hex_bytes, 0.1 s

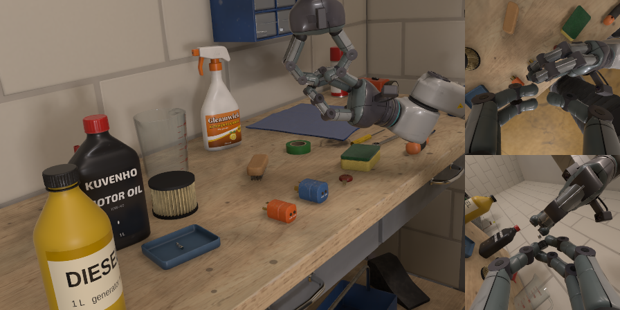R 131 180 898, -87 -42 -25, 22 -80 56, 0, tips 0 -10 145, 12 11 146, -12 -6 141. L 141 167 867, 5 99 11, 100 -6 5, 11, tips 0 15 130, 12 -14 131, -12 -14 131. Camera 1298, -3 31 95, 100 9 0

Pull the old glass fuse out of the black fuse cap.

800800800800800800FFF8008008008008008008008008007F980080F800800800E88800800800800800800800800800
